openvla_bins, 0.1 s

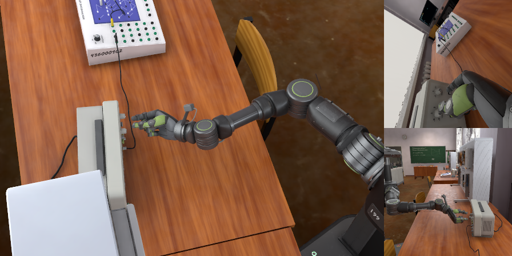R -160 -18 1741, -98 12 -14, -18 -40 90, 18, tips 16 27 113, 18 73 113, 6 50 71, -12 46 63, -26 44 58. Camera 1575, 4 -54 -84

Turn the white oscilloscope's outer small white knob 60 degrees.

126 125 130 166 125 132 57 128 128 128 128 128 128 128 128 128 128 128 128 128 128 128
